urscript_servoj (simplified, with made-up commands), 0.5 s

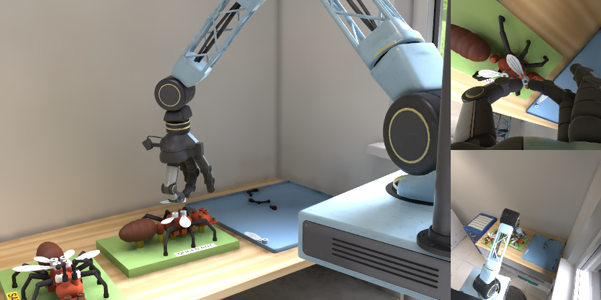R joints 18 42 26 105 -35 40 100, 721 -4 903, 3 -8 -100, 32 -94 8, 8, tips 0 -18 158, 30 94 176, 0 14 161, -30 95 176. Torso joints 522. Camera -353 921 1361, 69 -69 -23, -71 -70 -2
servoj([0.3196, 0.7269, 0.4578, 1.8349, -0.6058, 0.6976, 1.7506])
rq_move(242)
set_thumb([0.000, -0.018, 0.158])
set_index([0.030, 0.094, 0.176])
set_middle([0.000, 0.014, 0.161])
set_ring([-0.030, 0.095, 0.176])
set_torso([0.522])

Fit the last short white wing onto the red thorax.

servoj([0.2551, 0.7452, 0.4442, 1.8154, -0.5921, 0.6991, 1.8260])
rq_move(255)
set_thumb([0.000, -0.010, 0.154])
set_index([0.030, 0.095, 0.176])
set_middle([0.000, 0.002, 0.154])
set_torso([0.523])
